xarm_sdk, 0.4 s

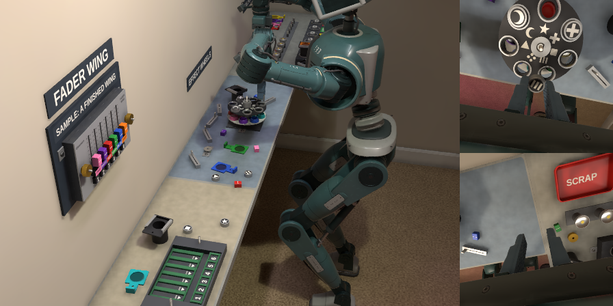R 383 -268 1017, -1 0 -100, 0 -100 0, 32. L 302 114 976, 0 1 -100, -1 -100 -1, 24. Base. Camera -32 1954 1885, 20 -83 -53, -97 -24 0
right.set_servo_cartesian([383.0, -267.8, 1017.5, 180.0, 0.3, 0.1])
right.set_gripper_position(250)
left.set_servo_cartesian([302.1, 113.5, 975.9, -179.2, 0.1, -0.6])
left.set_gripper_position(188)
base.move(0.0, 0.0, 0.0)

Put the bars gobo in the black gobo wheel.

right.set_servo_cartesian([383.1, -267.8, 1017.8, 180.0, 0.3, 0.1])
left.set_servo_cartesian([304.2, 97.8, 960.1, -179.8, -0.1, -0.6])
left.set_gripper_position(111)
